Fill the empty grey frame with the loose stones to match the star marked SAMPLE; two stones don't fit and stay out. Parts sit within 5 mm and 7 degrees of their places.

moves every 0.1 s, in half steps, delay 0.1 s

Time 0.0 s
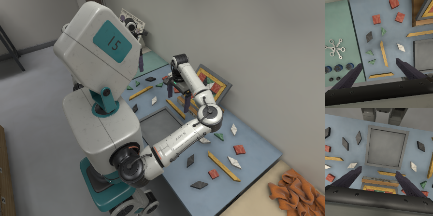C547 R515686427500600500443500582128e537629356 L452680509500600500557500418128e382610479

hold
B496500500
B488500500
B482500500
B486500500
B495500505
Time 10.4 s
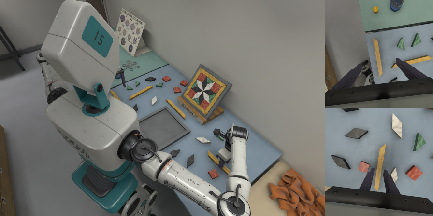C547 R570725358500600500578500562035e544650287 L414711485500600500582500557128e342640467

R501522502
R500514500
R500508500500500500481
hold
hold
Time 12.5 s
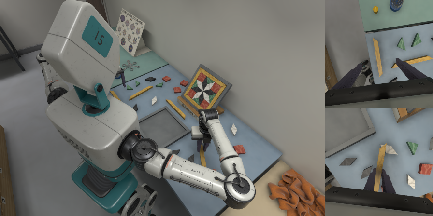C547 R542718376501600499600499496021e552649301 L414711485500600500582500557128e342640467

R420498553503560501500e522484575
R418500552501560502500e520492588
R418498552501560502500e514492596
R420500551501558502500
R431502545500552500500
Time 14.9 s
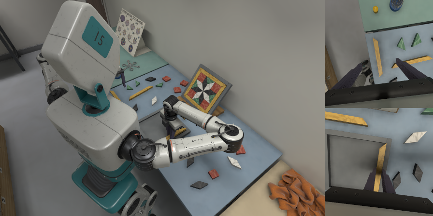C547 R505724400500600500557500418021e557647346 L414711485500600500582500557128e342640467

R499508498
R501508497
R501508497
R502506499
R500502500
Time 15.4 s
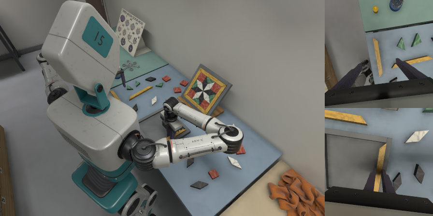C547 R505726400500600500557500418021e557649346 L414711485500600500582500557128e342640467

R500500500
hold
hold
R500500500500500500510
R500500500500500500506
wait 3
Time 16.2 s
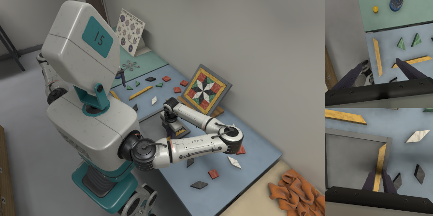C547 R505727400500600500557500418027e557649346 L414711485500600500582500557128e342640467

hold
R500494500e500490500 L500518500
R500480500 L500552500e501508502
R500470506500496500508 L500562500e503508503
R504466518500486500500 L502546499499500498500
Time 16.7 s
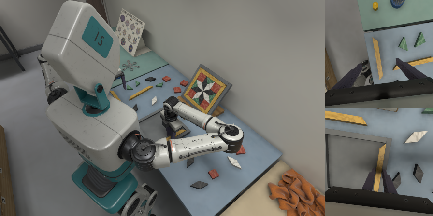C547 R505724400500600500557500418027e557647346 L414719485500600500582500557128e342641467

R507472534500474500500 L502526499499500498460
R510480549500462500500 L501512502500500500460
R513488565500452500500 L498504501500500500460
R516494577500442500500 L500500500
R516498583500436500500 L500500500500500500460
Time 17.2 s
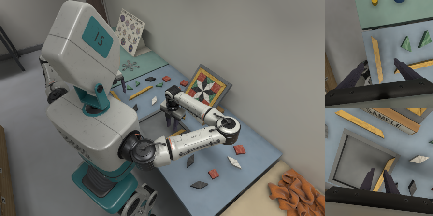C547 R508718413500600500582500442035e555644353 L414724485500600500582500557102e343643467

R517498585500436500500 L500500500500500500460
R517500585502436499500 L500500500500500500460
R517500585502436499500 L500500500500500500460
R517500587502434499500e468496557 L500500500500500500460
R517500587502434499500 L500500500500500500468
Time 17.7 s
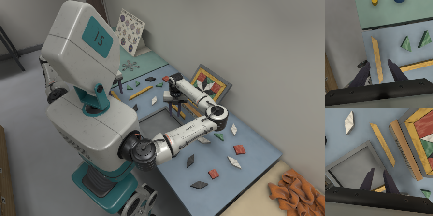C547 R513718437499600499600501500035e548645369 L414724485500600500582500557056e343643467

R517502579502440499500
R514506569502448499500
R511510555504458499500
R509514541504470499500
R507516527502480499500
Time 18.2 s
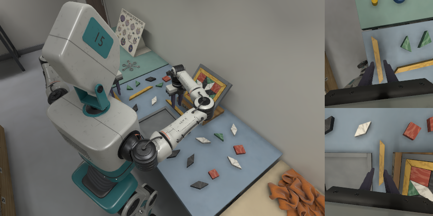C547 R516719455499600499588501548035e539647383 L415724485500600500582500557034e343643467

R505518515502488499500
R503516510502494499500
R502512506500496500500
R501508502
R500506500
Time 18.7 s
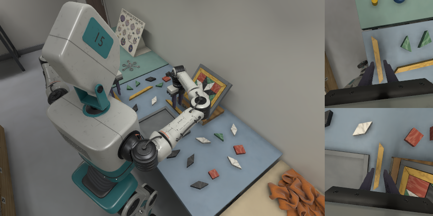C547 R517723459499600499583501555035e536649386 L415724485500600500582500557034e343643467

hold
R500500500
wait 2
R498512501
R494522502502498499500
R496526501
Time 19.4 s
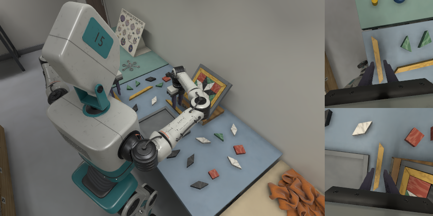C547 R517725459500600500583501555035e535650387 L414724485500600500582500557034e343643467

R499522503
R499514503
R500508500500500500482
hold
hold
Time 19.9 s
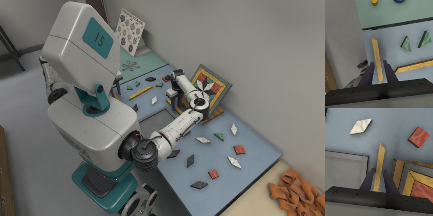C547 R516729459500600500583500556035e535652387 L414724485500600500582500557034e343643467

hold
hold
R500500500498500501494
R500498500
R500482500
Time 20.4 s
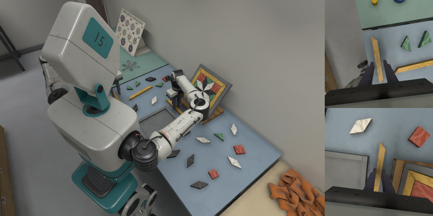C547 R516730459500600500583500556021e535652387 L415724485500600500582500557034e343643467

R497466497
R487456487
R477454474
R464464455
R449476439
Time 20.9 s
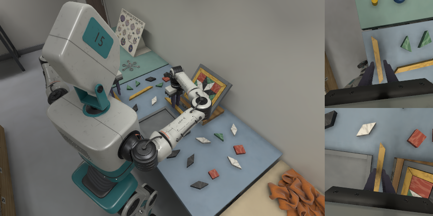C547 R514721456500600500583500556021e537648385 L415724485500600500582500557034e343643467

R436488424
R426492415498498501500
R422496408
R422500408
R424500407
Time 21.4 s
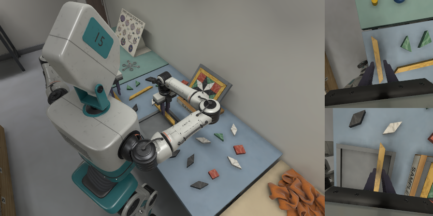C547 R496718435500600501582499557021e543645377 L415724485500600500582500557034e343643467

R425500411e500490500
R432502421
R441506433
R454512448
R469514464
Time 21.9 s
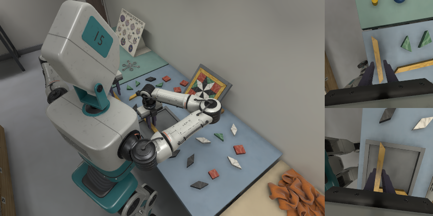C547 R477718412500600500582500557021e543644377 L414724485500600500582500557034e343643467

R480512477
R487510487
R494508494
R499506496
R500502500
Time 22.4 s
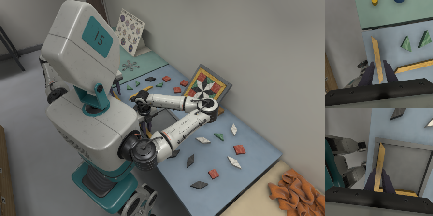C547 R472722406500600499582500557021e542646379 L415724485500600500582500557034e343643467

hold
R500500500
R500500500
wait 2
R500500500
R499502498
R499506498
R500508500
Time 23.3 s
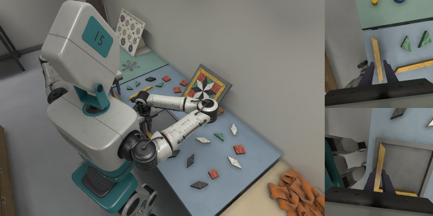C547 R472722406500600500582500557021e542646379 L415724485500600500582500557034e343643467

R500508500
R500508500
R499508498
R499506498
R499506498
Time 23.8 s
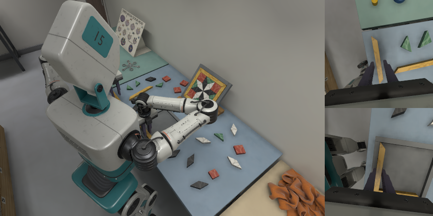C547 R472725406500600500582500557021e542648380 L415724485500600500582500557034e343643467

R499508498
R500506500
R500504500
hold
hold
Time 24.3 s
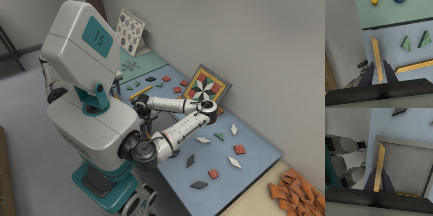C547 R472727406500600500582500557021e542649380 L415724485500600500582500557034e343643467

hold
R500500500500500500510 L497512499
R500500500500500500506 L496522499
L497524499
L497522499500498500500
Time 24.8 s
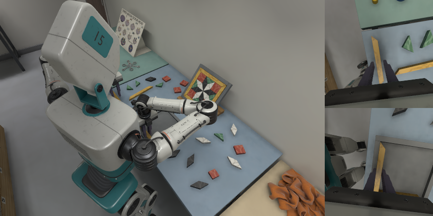C547 R472727406500600500582500557030e542649380 L414727485500600500582500557034e343643467

L499516498
R500498500 L500508500500500500482
R500488500
R504474499
R516468497500502500500
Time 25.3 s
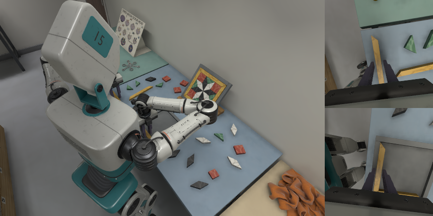C547 R472726406500600500582501557027e542648380 L414730485500600500582500557034e343644468

R532468494500504500537
R555476489500506500500
R575484486500508500500
R594490480500510500500 L500500500500500500493
R606494478500512500500e542494390 L500498500500500500504
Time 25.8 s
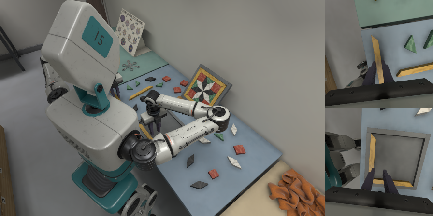C547 R484718403500600500585500553031e550644367 L414730485500600500582500557020e343644468

R611498479499512498500e535498388 L500482500
R613500478499512498500e521500395 L502464499
R613502478499512498500 L514456491500510500500
R611500479499514498500 L527456481500520500500
R613498478499514498500 L546464468502532499500
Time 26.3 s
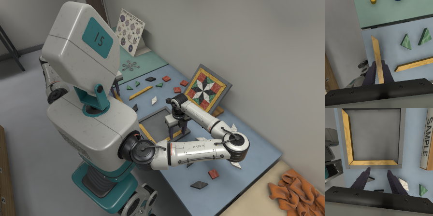C547 R517718397499600500591500542064e558645336 L416722483500600500585500553020e343643467

R612500476499512498500 L563478454500544500500e550478524
R613500478499512498500 L577488446500554500500e572476529
R613502478499512498500 L587492438500560500500e590482530
R611502479499512498500 L592496434500564500500e595484526
R611500479499514498500 L594498434499566498500
